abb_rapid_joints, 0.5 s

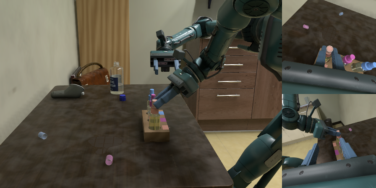R joints 67 82 -82 119 -19 37 -89, 399 -174 907, 23 94 -25, 97 -24 -1, 58. L joints 111 -1 -122 112 -133 77 125, 471 -39 842, 80 -2 -61, -4 -100 -1, 17. Torso joints 266. Base. Camera 693 735 1111, -21 -93 -29, -98 22 0
T_ROB_R: MoveAbsJ [67.1,82.4,-82.0,119.4,-19.0,37.4,-89.3], vmax, fine, tool0;
T_ROB_R: g_MoveTo 58.2;
T_ROB_L: MoveAbsJ [111.0,-0.8,-121.7,112.0,-132.6,76.7,125.2], vmax, fine, tool0;
T_ROB_L: g_MoveTo 17.1;
Set_torso [266.3];
Set_base [0.0,0.0,0.0];

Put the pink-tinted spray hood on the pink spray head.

T_ROB_R: MoveAbsJ [67.2,82.5,-81.9,119.5,-19.0,37.4,-89.2], vmax, fine, tool0;
T_ROB_L: MoveAbsJ [111.8,-0.2,-120.8,112.4,-131.0,76.5,124.0], vmax, fine, tool0;
T_ROB_L: g_MoveTo 11.3;
Set_base [-0.2,-0.2,0.0];
